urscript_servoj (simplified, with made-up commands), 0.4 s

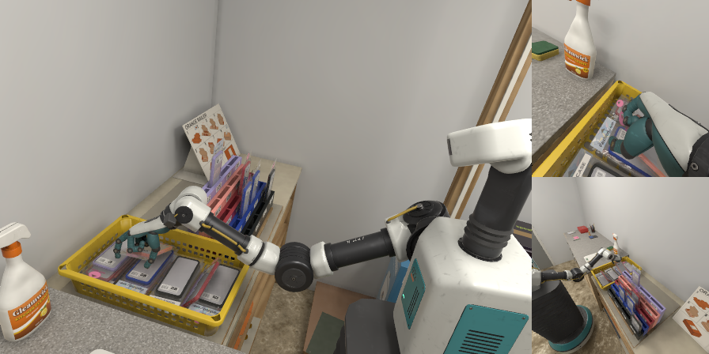R joints 55 -4 64 11 -74 7, 713 -140 975, 7 29 -96, 100 2 8, 39, tips 16 21 123, 21 42 63, 4 107 126, -10 38 59, -21 38 54. Torso joints 341. Base. Camera 339 554 1650, 9 -89 -45, -98 -16 13
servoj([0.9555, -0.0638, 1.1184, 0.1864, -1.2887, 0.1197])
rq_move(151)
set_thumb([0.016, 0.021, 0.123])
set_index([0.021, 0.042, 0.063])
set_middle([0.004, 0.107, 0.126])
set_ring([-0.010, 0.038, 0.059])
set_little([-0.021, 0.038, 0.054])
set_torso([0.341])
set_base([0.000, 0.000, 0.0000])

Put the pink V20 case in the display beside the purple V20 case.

servoj([0.9562, 0.0999, 1.2155, 0.5636, -1.3196, 0.2220])
rq_move(190)
set_thumb([0.016, 0.028, 0.122])
set_index([0.021, 0.043, 0.063])
set_middle([0.004, 0.099, 0.127])
set_little([-0.021, 0.037, 0.054])
set_base([0.000, 0.000, 0.0001])
